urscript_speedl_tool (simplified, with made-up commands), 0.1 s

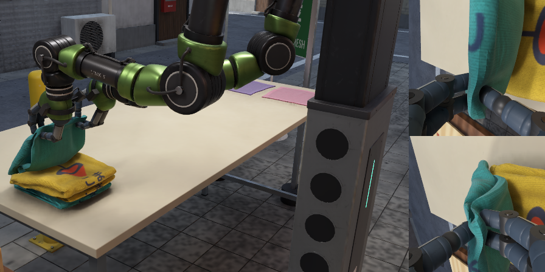R -320 416 1205, -60 74 30, 62 67 -40, 3, tips 0 -9 142, 12 11 145, -12 10 145. L -391 416 1097, -52 74 43, 62 67 -40, 3, tips 0 9 143, 12 -11 145, -12 -10 145. Base. Camera 603, 1 35 94, 100 -4 0

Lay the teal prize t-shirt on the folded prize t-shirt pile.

right: speedl(in_tool([-0.004, 0.093, 0.001, 0.00, 0.00, 0.00]), a=5)
right: rq_move(255)
right: set_thumb([0.000, 0.000, 0.000])
right: set_index([0.000, 0.000, 0.000])
right: set_middle([0.000, 0.000, 0.000])
left: speedl(in_tool([0.001, 0.089, -0.007, -0.10, -0.05, 0.03]), a=5)
left: rq_move(255)
left: set_thumb([0.000, 0.000, 0.000])
left: set_index([0.000, 0.000, 0.000])
left: set_middle([0.000, 0.000, 0.000])
set_base([0.000, 0.000, 0.00])
